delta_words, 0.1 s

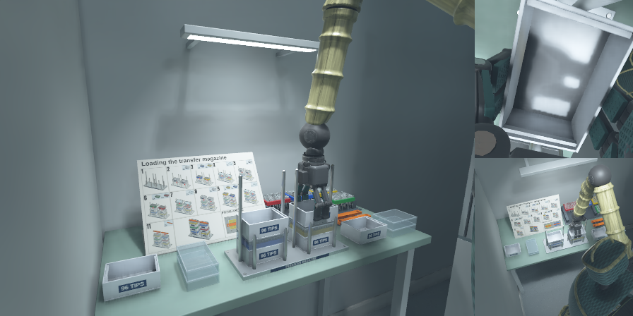R 226 305 752, 1 100 1, 41 0 -91, 81. Base. Camera 423, 0 18 98, 100 0 0

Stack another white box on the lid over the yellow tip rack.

R down 6 tipaway 0 close 13 B500500500
